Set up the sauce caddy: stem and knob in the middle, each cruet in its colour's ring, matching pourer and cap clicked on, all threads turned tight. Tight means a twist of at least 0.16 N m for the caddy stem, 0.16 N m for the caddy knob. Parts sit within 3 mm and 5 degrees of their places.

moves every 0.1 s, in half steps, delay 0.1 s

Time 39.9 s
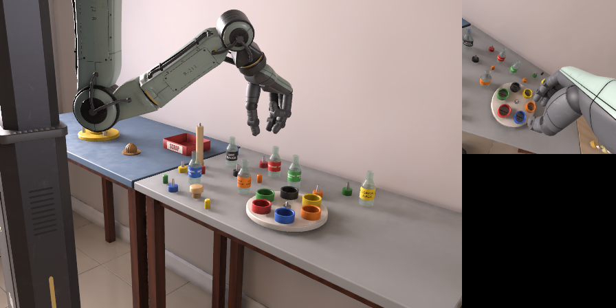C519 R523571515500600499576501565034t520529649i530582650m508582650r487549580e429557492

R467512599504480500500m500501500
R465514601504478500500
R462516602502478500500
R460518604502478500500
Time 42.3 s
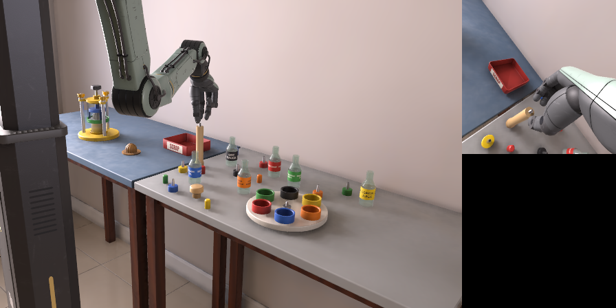C519 R477594623500600500529500596034t520530649i530583650m508583649r487549579e446555514

R496544504502498502500
R496554502
R498556502t500502500i500499500m500499500
R500554500t500505500i500495500m500496500
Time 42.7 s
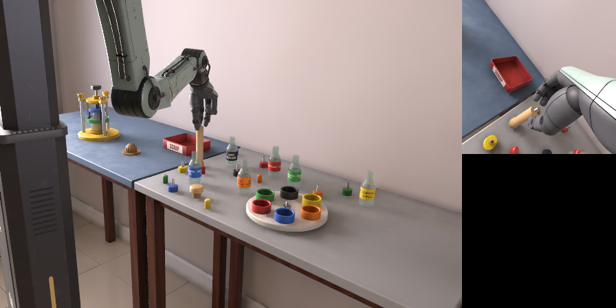C519 R476601624499600500528500596034t520530649i530583650m508583649r487549579e445555513

R500546500
R500534498t500504500i500495500m500496500
R500522500t500504500i500495500m500496500
R500512500t500504500i500495500m500496500
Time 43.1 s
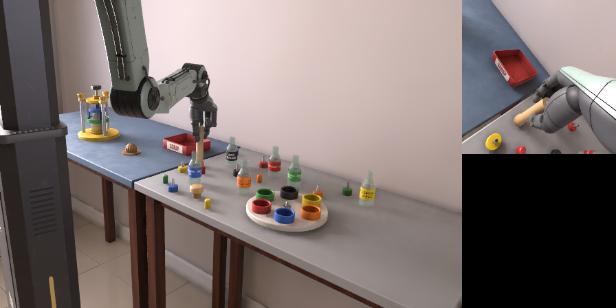C519 R476612624499600500528500596025t520534649i530578650m508579649r487549579e445555512

Rt500504500i500495500m500496500
Rt499500500i500499500m500501500
Rt500510497i499496498m500496498r500500499
Rt502521493i499491496m500492496r500500496
